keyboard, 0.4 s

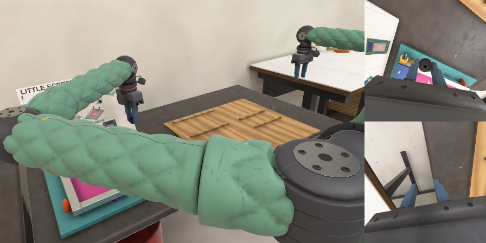R 597 434 1342, 0 100 0, -85 0 -52, 44. L -222 449 946, 0 100 -1, 73 0 -69, 31. Base. Camera 1322, -2 45 89, 100 5 0

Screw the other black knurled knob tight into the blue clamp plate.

L> a92 r1 s7 q11 x30
